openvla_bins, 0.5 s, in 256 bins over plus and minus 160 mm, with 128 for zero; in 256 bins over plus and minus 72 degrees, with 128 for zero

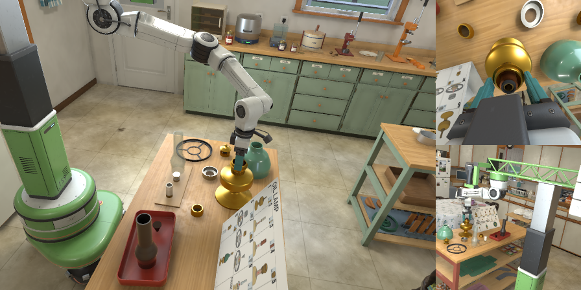R 83 63 1085, -9 82 56, 21 -53 82, 68. Base. Camera 840, 9 -82 -56

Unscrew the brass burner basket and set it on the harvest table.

128 128 128 125 155 146 183 128 128 128
